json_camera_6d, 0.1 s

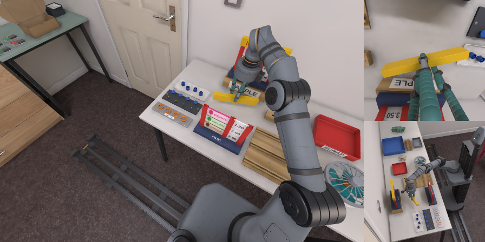R 280 -130 786, 0 54 84, -94 28 -18, 33. Base. Camera 671, 0 -54 -84
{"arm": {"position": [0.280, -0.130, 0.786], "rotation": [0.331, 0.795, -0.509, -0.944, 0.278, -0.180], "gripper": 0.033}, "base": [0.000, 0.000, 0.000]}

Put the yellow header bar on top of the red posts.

{"arm": {"position": [0.273, -0.140, 0.746], "rotation": [0.621, 0.655, -0.432, -0.784, 0.523, -0.334], "gripper": 0.020}, "base": [0.000, 0.000, 0.000]}
